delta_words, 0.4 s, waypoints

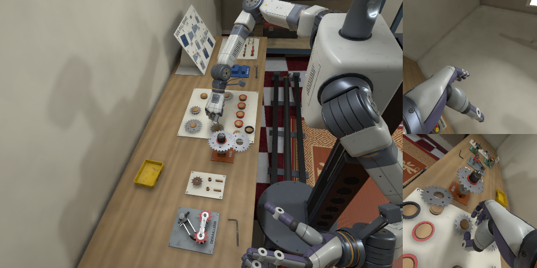R 6 832 835, 1 100 1, -36 1 -93, 24, tips 17 19 107, 17 74 108, 6 43 74, -10 41 66, -22 39 59. L 67 442 167, -86 -14 49, 42 35 84, 96, tips 15 12 123, 21 -106 124, 4 -106 125, -13 -107 122, -28 -104 102. Base. Camera 890, -7 74 67, 100 9 0

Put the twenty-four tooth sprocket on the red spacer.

R up 3 near 1 tipnear 1 open 1t500500500i500500500m500500500r500500500l501500501 L right 0 B500500500
